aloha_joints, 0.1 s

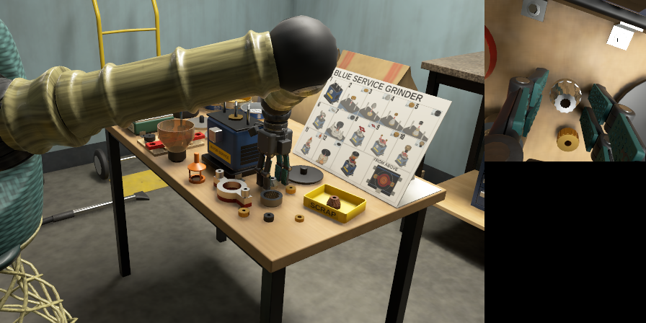R joints 115 47 49 106 -79 -64 -31, 724 -267 23, 0 0 -100, 99 -15 0, 50. Torso joints 556. Base. Camera -152 -1059 611, 63 66 -41, 73 -68 2
[1.999, 0.816, 0.852, 1.855, -1.383, -1.119, -0.534, 0.45, 0.556, 0.000, 0.000, 0.000]

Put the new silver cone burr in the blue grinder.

[1.999, 0.815, 0.852, 1.855, -1.382, -1.119, -0.534, 0.26, 0.556, 0.000, 0.000, 0.000]
